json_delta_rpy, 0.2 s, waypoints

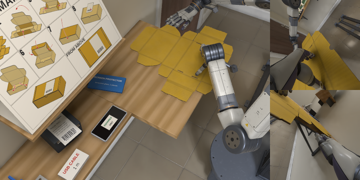R 612 -215 743, 13 39 -91, 30 86 41, 30, tips 55 104 74, 27 144 97, 4 153 102, -18 145 97, -40 123 85. L 393 26 834, 31 -1 -95, -5 100 -2, 96, tips 14 11 123, 20 -103 125, 4 -104 125, -13 -105 122, -28 -102 104. Base. Camera 177 942 1809, 32 -52 -79, -85 -52 0

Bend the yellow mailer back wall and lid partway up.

{"right": {"position": {"x": 4.8, "y": 18.1, "z": 26.5}, "rotation": {"roll": 1.7, "pitch": -0.5, "yaw": 2.1}, "index": {"index_x": 0.1, "index_y": -0.7, "index_z": 0.3}, "middle": {"middle_x": 0.1, "middle_y": 0.0, "middle_z": -0.1}, "ring": {"ring_x": -0.1, "ring_y": -0.8, "ring_z": -0.3}, "little": {"little_x": -0.1, "little_y": 0.0, "little_z": -0.1}}, "left": {"position": {"x": 0.2, "y": 1.4, "z": -9.0}, "rotation": {"roll": 0.0, "pitch": 0.2, "yaw": -0.1}, "thumb": {"thumb_x": 1.3, "thumb_y": -0.9, "thumb_z": 0.4}, "index": {"index_x": 0.6, "index_y": -1.2, "index_z": -0.1}, "middle": {"middle_x": 0.1, "middle_y": 0.2, "middle_z": 0.0}, "ring": {"ring_x": 0.1, "ring_y": 0.0, "ring_z": 0.0}, "little": {"little_x": -0.2, "little_y": -1.8, "little_z": -0.5}}, "base": {"forward": 0.0, "left": -0.1, "turn_left": 0.0}}
